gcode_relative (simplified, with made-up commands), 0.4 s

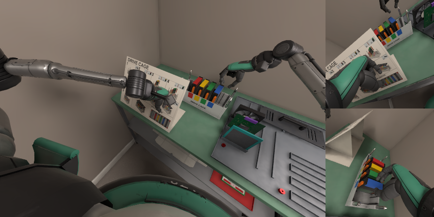R 604 -157 219, 4 3 -100, 57 82 4, 24, tips 15 29 124, 24 66 125, 6 68 125, -10 40 65, -21 39 59. L 396 122 179, 0 -1 -100, -97 26 0, 9, tips 15 -30 124, 15 -63 125, 7 -44 75, -10 -41 66, -22 -39 59. Base. Head 17 49. Camera 88 23 563, 61 19 -77, 28 -96 -1

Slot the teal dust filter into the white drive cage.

T1 G91 G1 X-54.6 Y-27.8 Z0.1 A-0.7 B1.2 C-23.9 S23.6
T1 M100 (thumb) 0.0 -1.5 0.6
T1 M100 (index) -0.2 0.4 0.3
T1 M100 (middle) 0.3 -1.1 0.0
T1 M100 (ring) 0.2 0.4 0.8
T1 M100 (little) -0.5 -0.1 1.1
T2 G91 G1 X0.0 Y0.0 Z0.0 A0.0 B0.0 C0.0 S8.7
